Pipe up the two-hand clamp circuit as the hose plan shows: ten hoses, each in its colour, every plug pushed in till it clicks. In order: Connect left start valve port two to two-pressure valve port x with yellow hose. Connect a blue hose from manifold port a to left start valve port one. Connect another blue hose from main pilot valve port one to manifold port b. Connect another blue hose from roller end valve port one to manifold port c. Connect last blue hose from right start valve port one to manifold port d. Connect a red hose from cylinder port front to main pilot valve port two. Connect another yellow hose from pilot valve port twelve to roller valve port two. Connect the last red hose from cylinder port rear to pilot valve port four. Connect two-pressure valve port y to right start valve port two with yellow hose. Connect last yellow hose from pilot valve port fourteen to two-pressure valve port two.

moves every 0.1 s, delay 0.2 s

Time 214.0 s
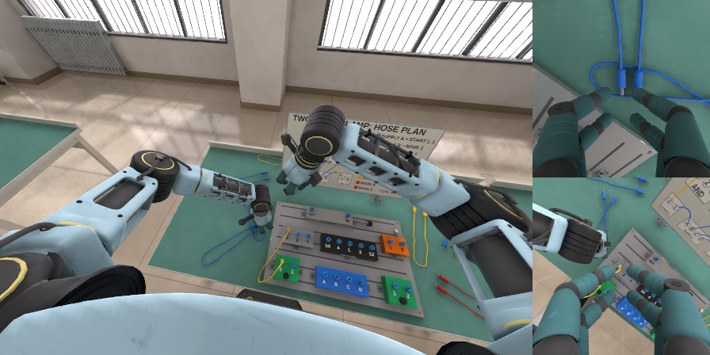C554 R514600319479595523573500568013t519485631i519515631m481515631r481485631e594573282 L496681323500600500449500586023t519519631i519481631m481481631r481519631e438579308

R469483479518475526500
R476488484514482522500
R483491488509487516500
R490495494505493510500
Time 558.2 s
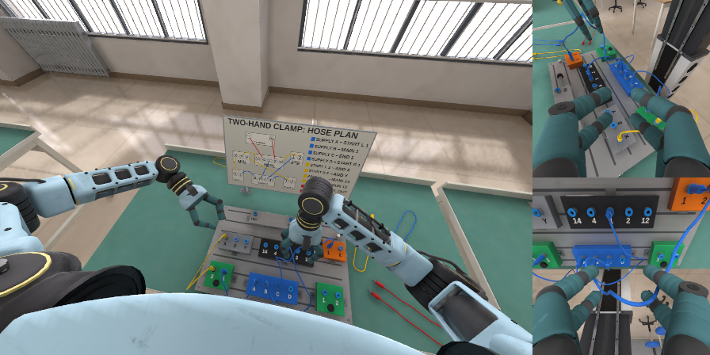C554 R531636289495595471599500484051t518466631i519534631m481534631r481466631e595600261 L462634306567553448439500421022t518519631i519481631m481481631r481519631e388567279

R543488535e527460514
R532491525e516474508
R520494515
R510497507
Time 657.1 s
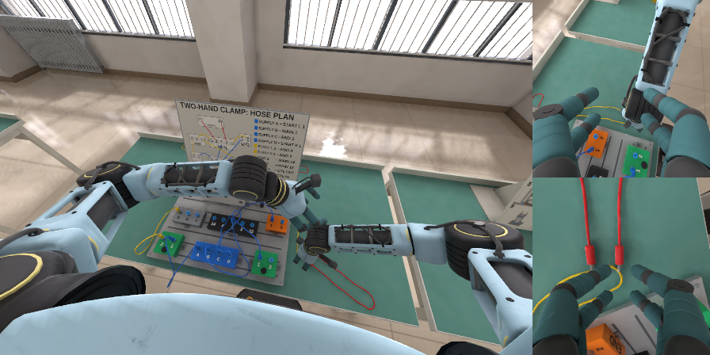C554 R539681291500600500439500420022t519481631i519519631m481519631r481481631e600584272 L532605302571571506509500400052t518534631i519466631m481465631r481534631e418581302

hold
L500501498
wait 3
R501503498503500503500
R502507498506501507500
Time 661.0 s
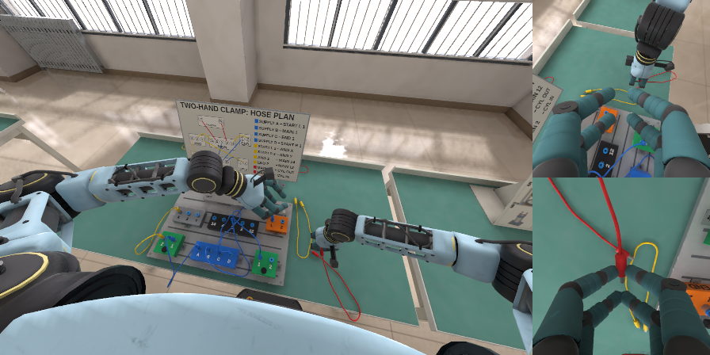C554 R556666302501600503403500526005t518490630i519511630m481505630r481495630e613580261 L508613312572568509513500401009t518513630i519488630m481487630r481512630e395572287

R530488526491543506500 L559541496502489492500
R533487528490542508500 L568541493502488491500
R535487528490538510500 L570541491503487491500
R533488526492533510500 L569540490503487491500
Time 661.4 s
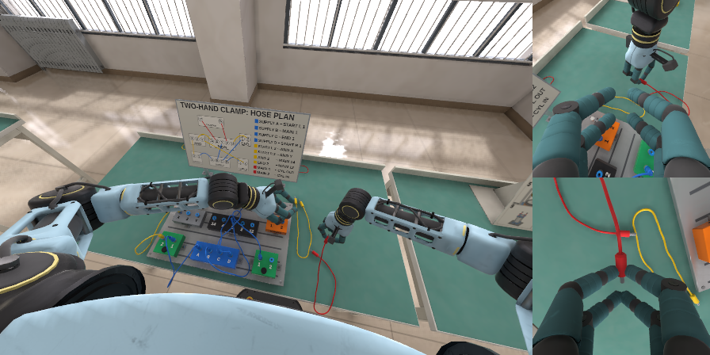C554 R566662311491599492431500572005t518490630i519511630m481505630r481495630e614578260 L527628312577561520525499403013t518515631i519485631m481485631r481515631e407588288

R527490521494525509500 L563537491504488491500
R519493515497517507500 L556532492504489492500e557541468
R511496508499510504500t501514493i499476487m500479487r500521487 L543525493503491494500e546528472
R504498503t501509497i499484493m500487493r500513493 L530517494502493496500
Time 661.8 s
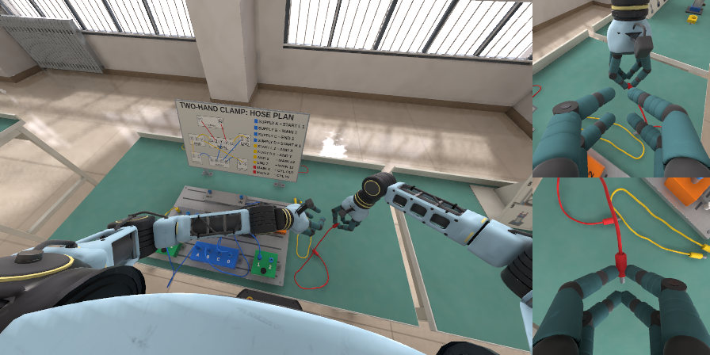C554 R574659318479597489454500589005t518490630i519511630m481505630r481495630e615577260 L547640311579553531537500407013t518515631i519485631m481485631r481515631e428608280

R500499500500501500500t500507498i499487495m500490495r500510495 L516509496
R498499499i499487495
Rt500508497i499487495m500490495
Ri499487495
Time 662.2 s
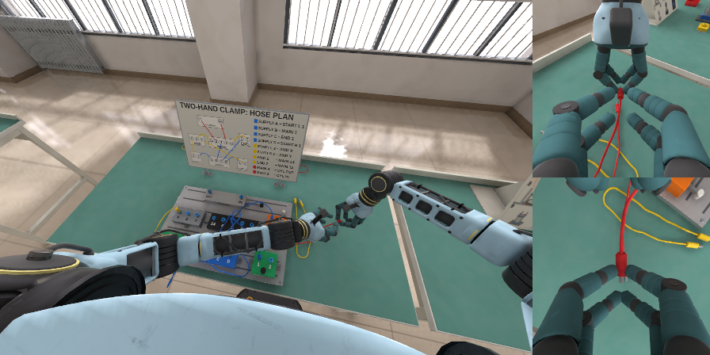C554 R575659319477597489457500590006t519489631i519512631m481506630r481494630e615577260 L555645310578550537542500409013t518515631i519485631m481485631r481515631e437612274

Ri499487495
Ri499487494 L500499499
Ri499487494
hold
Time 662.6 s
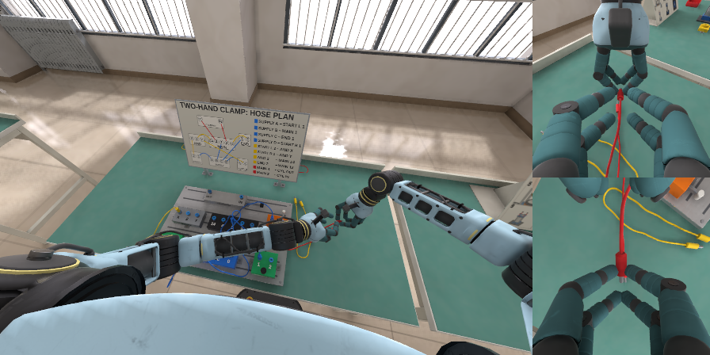C554 R575659319477597489457500590006t519489631i519512631m481506630r481494630e615577259 L556645310578550537542500409013t518515631i519485631m481485631r481515631e437612274

hold
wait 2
L504502502499500503500
L510506504497500506500
L517509507496499509500
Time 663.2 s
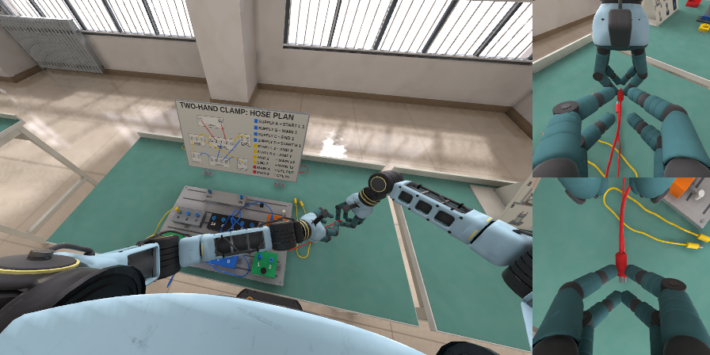C554 R575659319477597489457500590006t519489631i519512631m481506630r481494630e615577260 L556645310578551537543500409013t518515631i519485631m481485631r481515631e438612274

L521511508495499511500
L519510508496500509500
L514509506497500507500
L510508504
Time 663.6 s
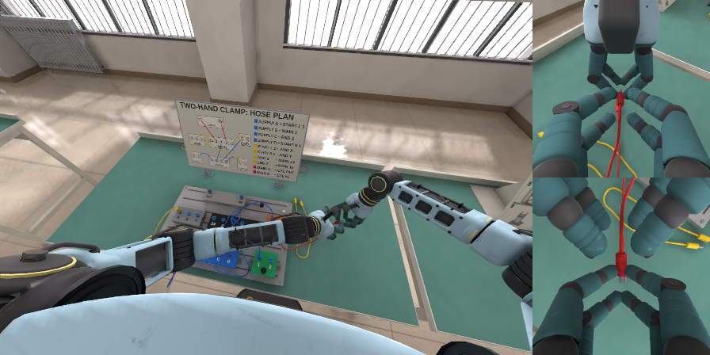C554 R575659319477597489457500590006t519489631i519512631m481506630r481494630e615577259 L563649313571562534543500410013t518515631i519485631m481485631r481515631e449610279

L507507503
L503505502
hold
hold
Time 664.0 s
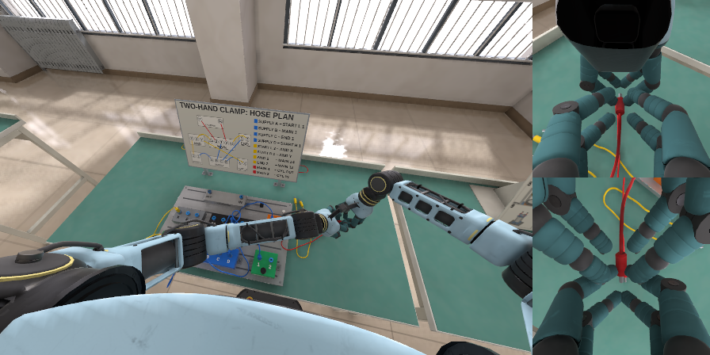C554 R575659319477597489457500590006t519489631i519512631m481506630r481494630e615577259 L566652315569564533543500410013t518515631i519485631m481485631r481515631e454609280

L499499499t500495500i500505500m500505500r500494500
hold
Lt500495500r500494500
Lt500495500i500505500m500505500r500494500
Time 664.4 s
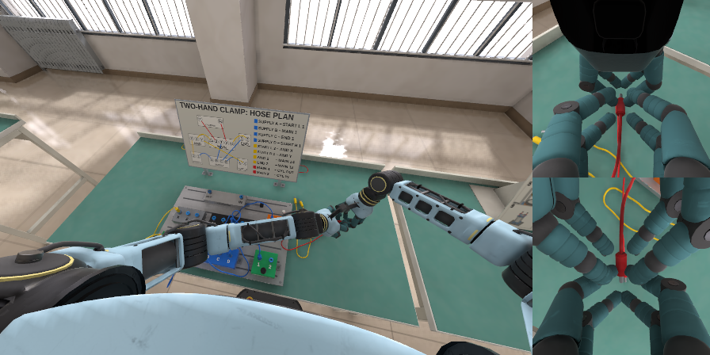C554 R575659319477597489457500590006t519489631i519512631m481506630r481494630e615577259 L566652315569564533543500410007t518511631i519488631m481488631r481512631e454609280

Lt500495500i500505500m500505500r500494500
Lt500495500i500505500m500505500r500494500
Lt500495500i500505500m500506500r500493499
Lt500494500i500506500m500507499r500498499
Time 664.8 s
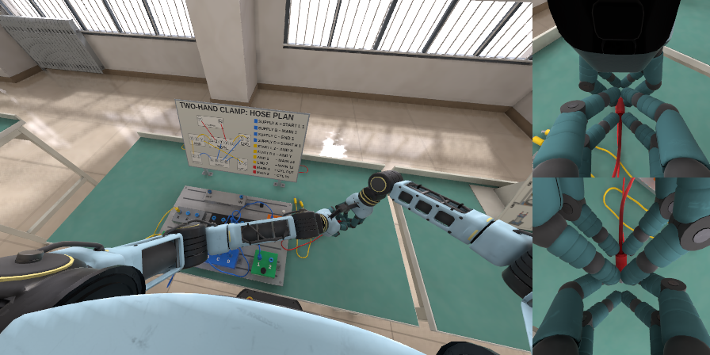C554 R575659319477597489457500590006t519489631i519512631m481506630r481494630e615577259 L566652315569564533543500410000t518506632i519492631m481490632r481508632e454609280

Li500507499m500503498r500498498
Rt500510495i499484493m500487493r500513493 Lt500496498i500504498m500506498r500493497
Rt500509496i499487494m500489494r500511494 Lt500491495i500513494m500513494r500484494
Ri499487495m500490495r500510495
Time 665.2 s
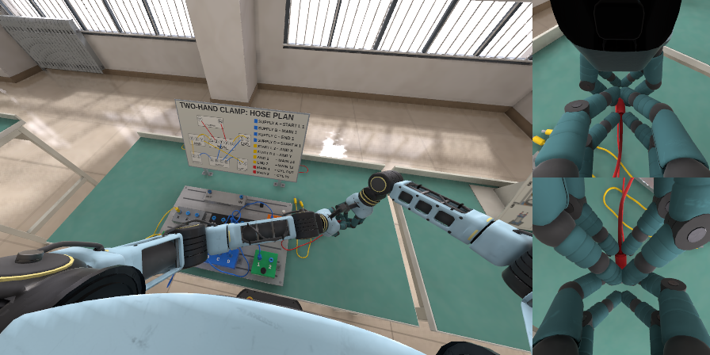C554 R575659319477597489457500590006t519489631i519511631m481506630r481495630e615577259 L566652315569564533543500410000t518505633i519492633m481491632r481509632e454609280

Rt500508497i499487495
Rt500510496i499484493m500487494r500513493
Rt500512495i499481491m500484492r500516492
Rt500514494i499479489m500482490r500518490
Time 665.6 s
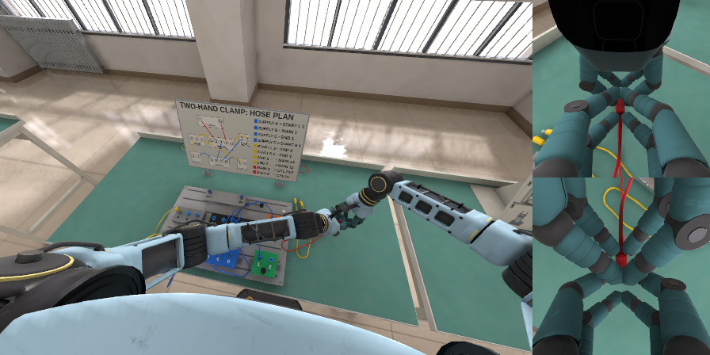C554 R575659319477597489457500590006t519489631i519512631m481506630r481495630e615577259 L566652315569564533543500410000t518504632i519493633m481490633r481508633e453609280

Rt500515493i499476487m500479488r500521488
Rt500517492i499474485m500477486r500523486
Rt500517491i499473484m500476485r500524484
Ri499473484
Ri499473484
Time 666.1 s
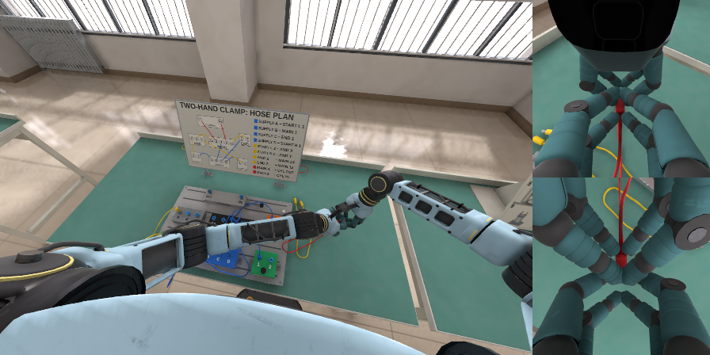C554 R575659319477597489457500590005t519490630i519511631m481505630r481495630e615577259 L566652315569564533543500410000t518504632i519493633m481490633r481508633e453609280

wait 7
Rt500516492i499474485m500477486r500523486
Rt500508497i500487494m500489494r500512494
Rt500499500i500501500m500501500r500499500
Rt500498500i500502500m500502500r500498500
Rt500496500i500504500m500504500r500496500
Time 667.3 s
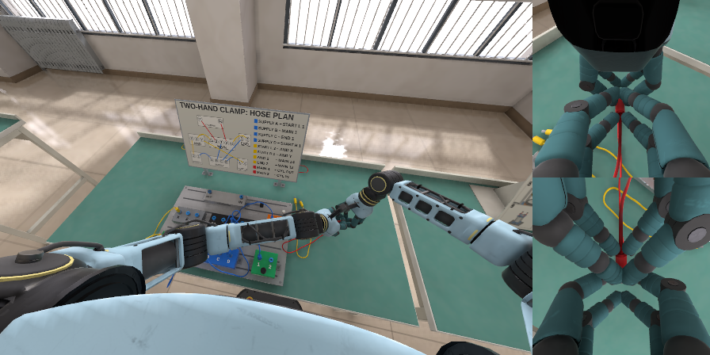C554 R575659319477597489457500590007t518489631i519512631m481506630r481494630e615577259 L566652315569564533543500410000t518504632i519493633m481490633r481507633e453609280

Rt500492500i500507500m500510500r500490500
Rt500492501i500507500m500510501r500490501
Rt500496500i500504500m500509501r500491501 Lt500491496i500514494m500516494r500484493
Rt500499500i500501500 Lt500490496i500515493m500517493r500483492
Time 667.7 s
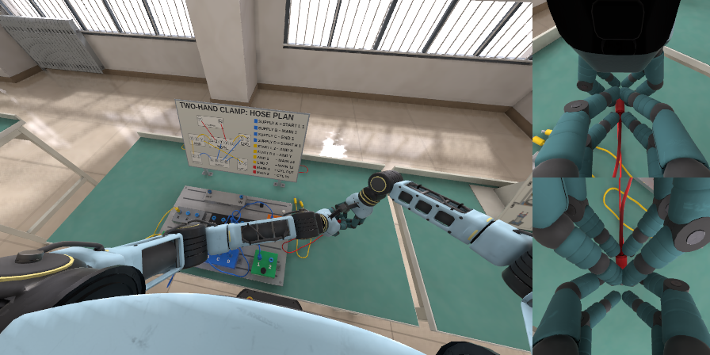C554 R575659319477597489457500590020t518482631i519518631m481514630r481486630e615577259 L566652315569564533543500410000t518504632i519493633m481490633r481507633e454609280

Lt500489495i500517492m500519492r500482491
Li500518491m500520491r500480490
Rr500499500 Lt500488494i500519490m500521490r500479489
Lt501487493i500520489m500522489r500477488
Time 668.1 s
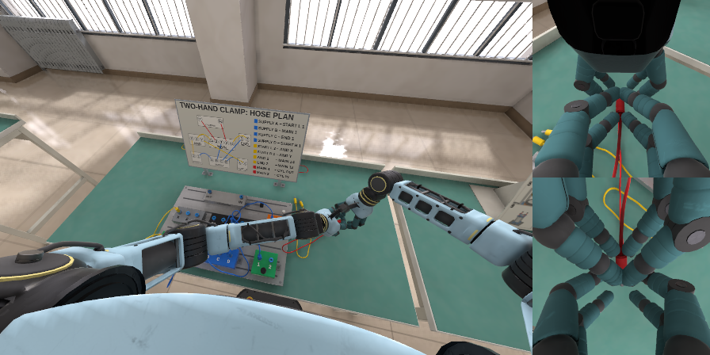C554 R575659319477597489457500590022t518481631i519520631m481518631r481482631e615577259 L566652315569564533543500410000t518504632i519493633m481491633r481508633e454609280

R503495501 L497495500i500521488m500523488r500476487
R509489504 L493488500t500486492i500522488m500524487r500475486e493497508
R509486503500493499500 L483481503t500485492i500524487m500525486r500474485
R504488499501481497500e500492506 L469477505t500484491i500525486m500527485r500473484
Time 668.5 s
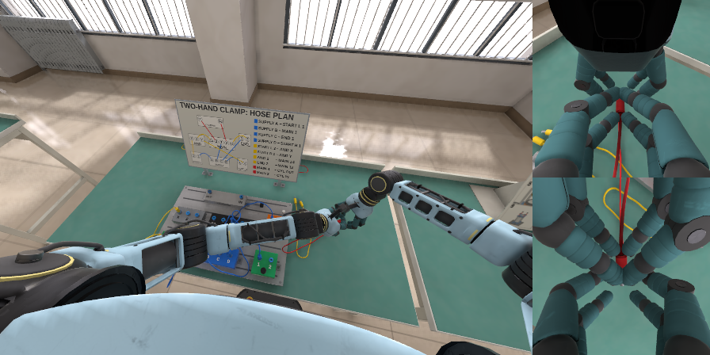C554 R576658320477597489457500590022t518481631i519519631m481519631r481481631e615576259 L566652315569564533543500410000t519503632i519493632m481491633r481508633e453609280

R493495492503469495500e498494507 L454478508i500526485m500528484r500472483
R481505485505459494500e496499507 L440481511r500472484
R473512480507454494500e495503506 L431485512t500483490i500527484r500471482
R471516478507452494500 L428487512t500482490i500528484m500530483r500470482
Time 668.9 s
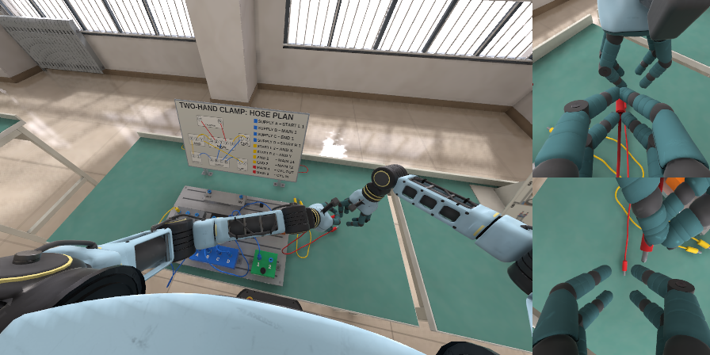C554 R576655319484598487436500576022t518481631i519519631m481519631r481481631e615574261 L554644317569564533543500410000t518503632i519493632m481491633r481507633e437607283

R472516478507451496500 L432488512t500482489i500529482m500531481r500469480
R472517479507451497500 L439490510t500481488i500530481m500532480r500468479
R472518480507451499500 L452492508t500480488i500531480m500533479r500467478e457475498
R472519481506451500500 L464495506t500480488i500532479m500534478r500466477
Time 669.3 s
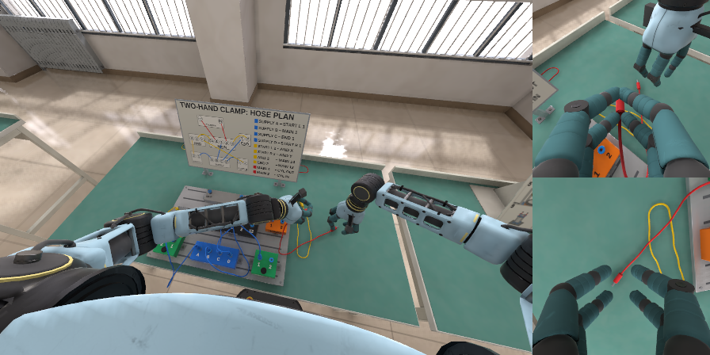C554 R567661311499600491402500518022t518481631i519519631m481519631r481481631e614576262 L527639322569564533543500410000t518503631i519493632m481491633r481507633e416600282

R471520482504451501500 L478497504t500479487i500533478m500534477r500465476
R470521483503451501500 Lt500478487i500534477m500535476r500464475
R470523484502454501500 L497499500t500478486i500535476m500536475r500463474
R471526485502458502500e483510513 Lt500477485i500536474m500537474r500462472
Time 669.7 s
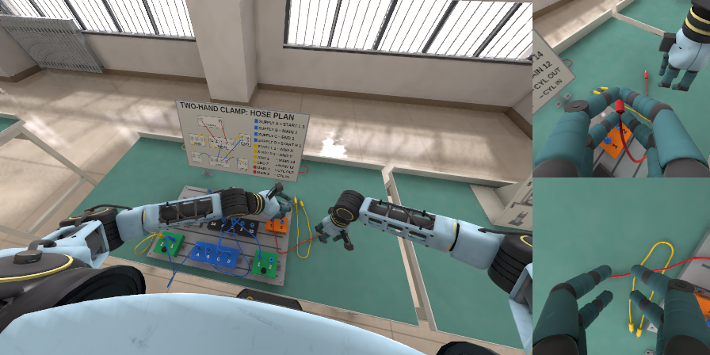C554 R556669305502600497409500458022t518481631i519519631m481519631r481481631e610580265 L517637324569564533543500410000t518503631i519493632m481491633r481507633e407595282

R476527488502467502500 Lm500538473r500461472
R483526491501478502500 Lt501476484i500537472m500539472r500460470
R490519494501489501500 Lt501475483i500538471m500540470r500460469
Li500539470m500541469r500459468
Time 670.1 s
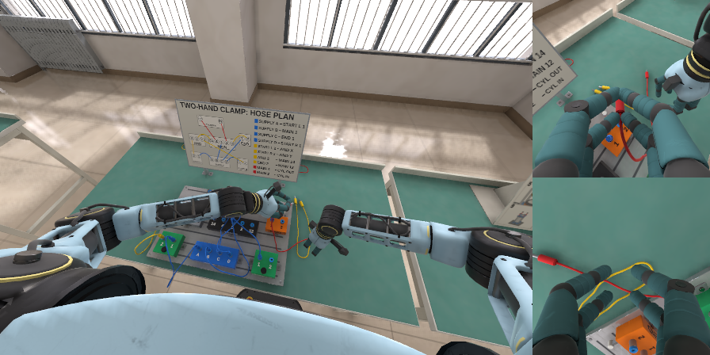C554 R548677300501600499434500425022t518481631i519519631m481519631r481481631e604584268 L517637324569564533543500410000t518502631i519493632m481491633r481507633e407594282

Lt500474482i500540469m500541468r500458467
R500500499 Li500540467m500542466r500457465
Lt500473481i500541466m500543466r500457464
Lt500472480i500542465m500543464r500456463
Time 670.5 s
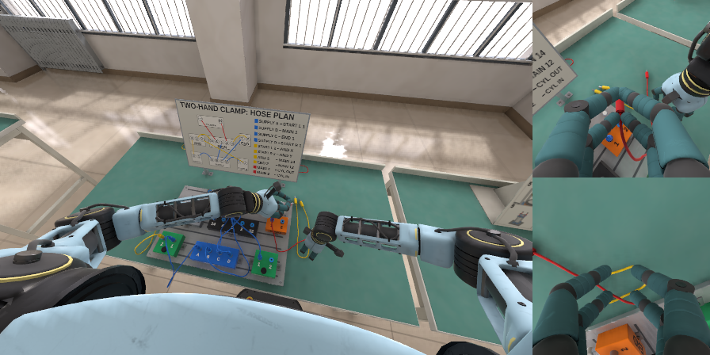C554 R546681300500600500439500421022t518481631i519519631m481519631r481481631e603585269 L517637324569564533543500410000t519502631i519493632m481491633r481507633e407594282

Lt500472479i500542464m500544463r500456461
Lt500471479i500543463m500545462r500455460
Lt500471478i500544461m500545461r500454459
Lt500470478i500544460m500546460r500454458
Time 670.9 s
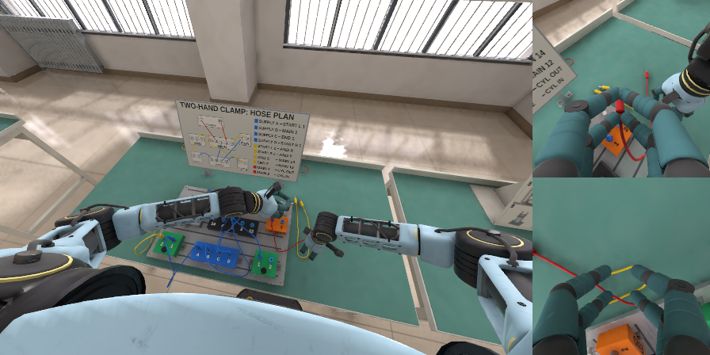C554 R546681300500600500439500421022t518481631i519519631m481519631r481481631e603585269 L517637324569564533543500410000t518502631i519493632m481492633r481507633e407594282

Lt500470477i500545459m500546458r500453456
Lt500469476i500546457m500547457r500453455
Lt500469475i500546456m500547455r500452453
Lt501468474i500547454m500548454r500452452
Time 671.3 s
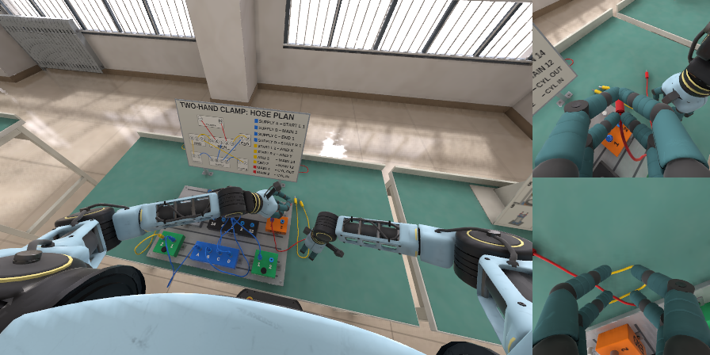C554 R546681300500600500439500421022t518481631i519519631m481519631r481481631e603585269 L517637324569564533543500410000t518502631i519493632m481492633r481507633e407594282

hold
hold
Lt500468475
hold
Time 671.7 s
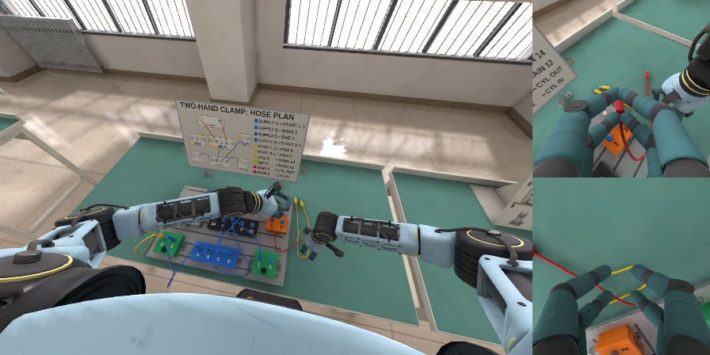C554 R546681300500600500439500421022t518481631i519519631m481519631r481481631e603585269 L517637324569564533543500410000t518502630i519493632m481492633r481507633e407594282

hold
hold
hold
hold
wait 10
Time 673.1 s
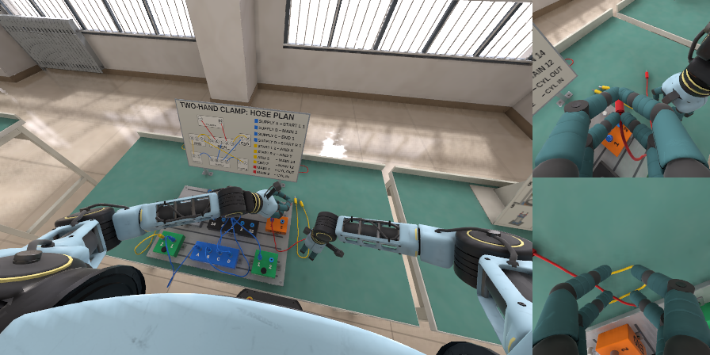C554 R546681300500600500439500421022t518481631i519519631m481519631r481481631e603585269 L517637324569564533543500410000t518502630i519493632m481492633r481507633e407594282

hold
hold
hold
hold
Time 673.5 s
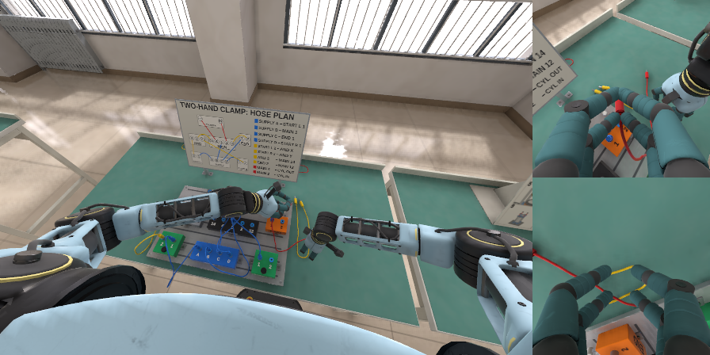C554 R546681300500600500439500421022t518481631i519519631m481519631r481481631e603585269 L517637324569564533543500410000t518502630i519493632m481492633r481507633e407594282

hold
hold
hold
hold
hold
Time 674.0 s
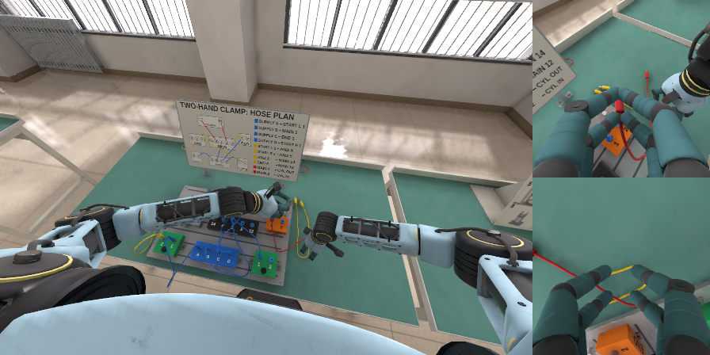C554 R546681300500600500439500421022t518481631i519519631m481519631r481481631e603585269 L517637324569564533543500410000t518502630i519493632m481492633r481507633e407594282

hold
hold
hold
hold
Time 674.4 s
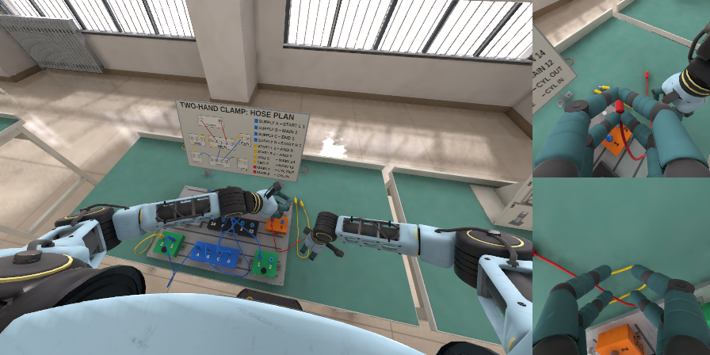C554 R546681300500600500439500421022t518481631i519519631m481519631r481481631e603585269 L517637324569564533543500410000t518502630i519493632m481492633r481507633e407594282

hold
hold
hold
hold
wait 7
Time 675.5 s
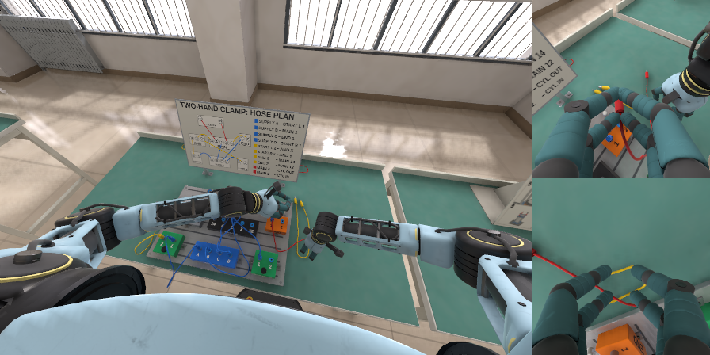C554 R546681300500600500439500421022t518481631i519519631m481519631r481481631e603585269 L517637324569564533543500410000t518502630i519493632m481492633r481507633e407594282

hold
hold
hold
hold
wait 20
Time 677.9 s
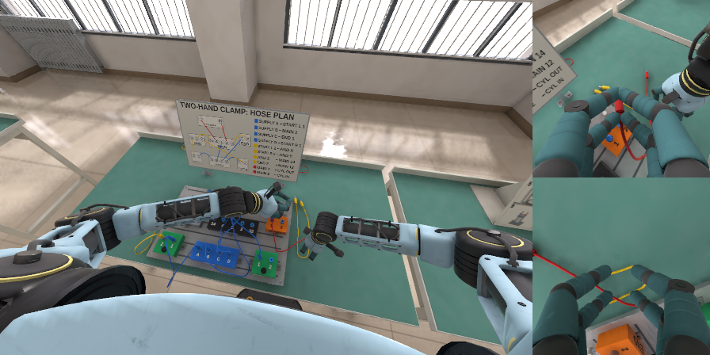C554 R546681300500600500439500421022t518481631i519519631m481519631r481481631e603585269 L517637324569564533543500410000t518502630i519493632m481492633r481507633e407594282

hold
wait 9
R502494500500505500500
R506488502500512500500
R511482504500522500500
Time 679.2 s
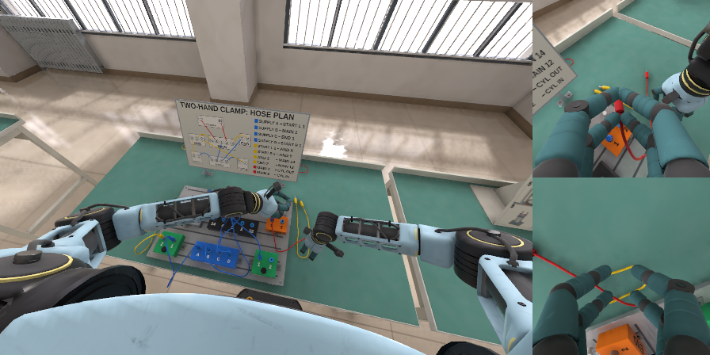C554 R546681300500600500438500422022t518481631i519519631m481519631r481481631e603585268 L517637324569564533543500410000t518502630i519493632m481492633r481507633e407594282

R515480506500530500500
R519481508500538500500
R522485511500544500500
R524489513500547500500
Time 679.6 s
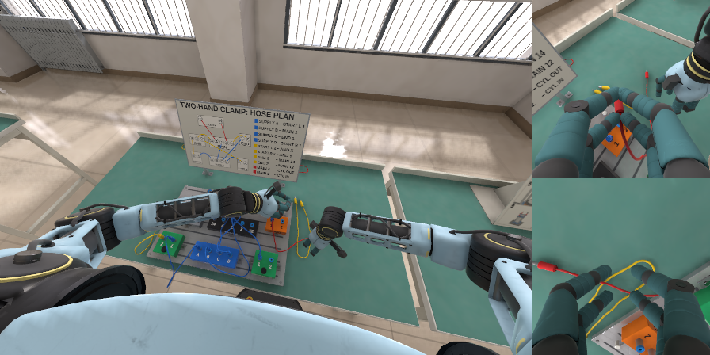C554 R552673303500600500412500453022t518481631i519519631m481519631r481481631e608583265 L517637324569564533543500410000t518502630i519493632m481492633r481507633e407594282

R524493514500548500500
R525495516500548500500e505497495
R525497517500548500500
R526499519500548500500
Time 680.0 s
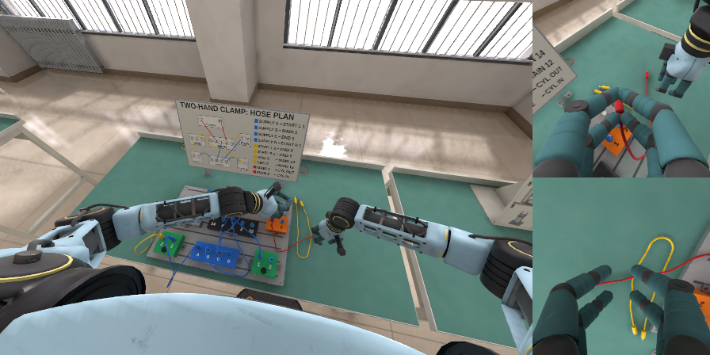C554 R560671307500600500400500504022t518481631i519519631m481519631r481481631e611582262 L517637324569564533543500410000t518502630i519493632m481492633r481507633e407594282

R527503520500548499500
R528505521501548499500
R529508522501547499500
R528512521501543500500
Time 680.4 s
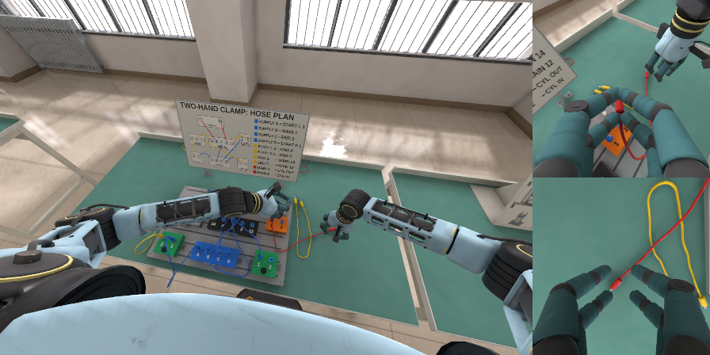C554 R570672315500600499420501561022t518481631i519519631m481519631r481481631e611583261 L517637324569564533543500410000t518502630i519493632m481492633r481507633e407595282

R527517520501537500500
R521520515501527500500
R514520510501516500500
R507514504501507499500
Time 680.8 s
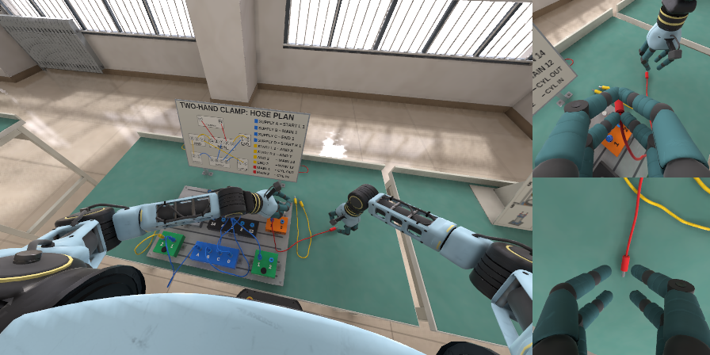C554 R579678323500600500458500591022t518481631i519519631m481519631r481481631e608586262 L517637324569564533543500410000t518502630i519493632m481492633r481507633e407594282

R503506501501502499500
hold
hold
hold
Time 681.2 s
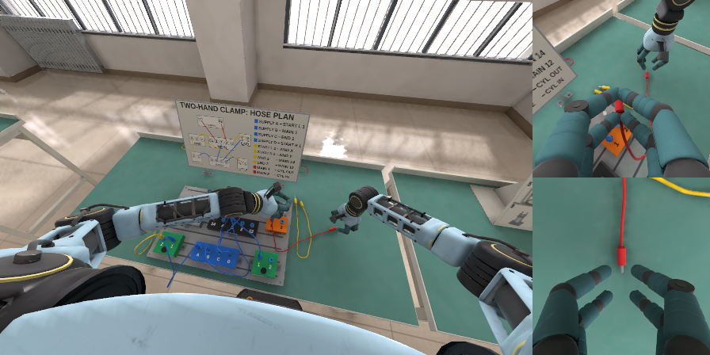C554 R581681324500600500464500593022t518481631i519519631m481519631r481481631e606588263 L517637324569564533543500410000t518502630i519493632m481492633r481507633e407594282

hold
R499499499
hold
hold
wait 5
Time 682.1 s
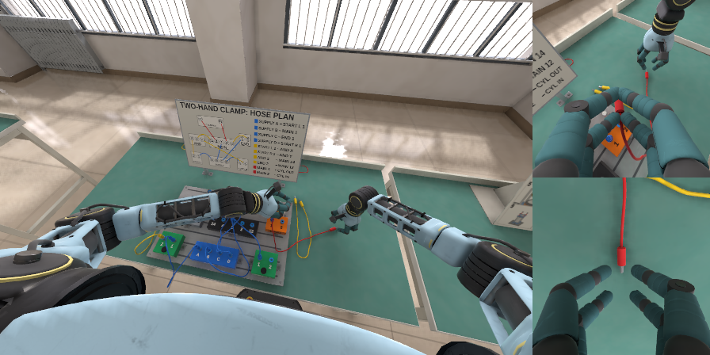C554 R581681324500600500463500593022t518481631i519519631m481519631r481481631e606588262 L517637324569564533543500410000t518502630i519493632m481492633r481507633e407594282

hold
hold
hold
hold
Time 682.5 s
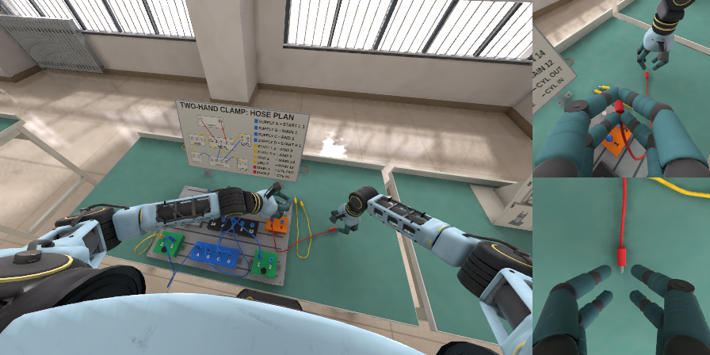C554 R581681324500600500463500593022t518481631i519519631m481519631r481481631e606588262 L517637324569564533543500410000t518502630i519493632m481492633r481507633e407594282

hold
hold
hold
hold
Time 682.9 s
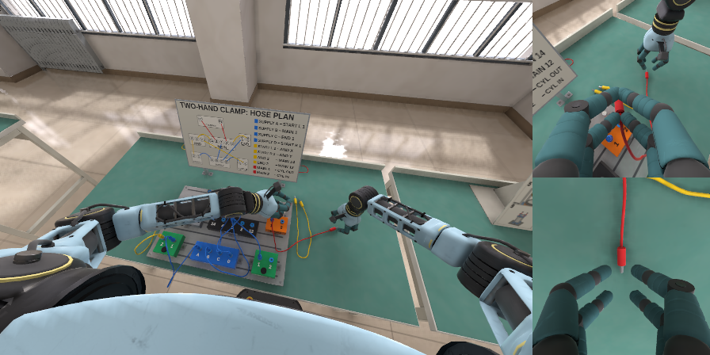C554 R581681324500600500463500593022t518481631i519519631m481519631r481481631e606588262 L517637324569564533543500410000t518502630i519493632m481492633r481507633e407594282

hold
R500508499
R500515498
R499519498
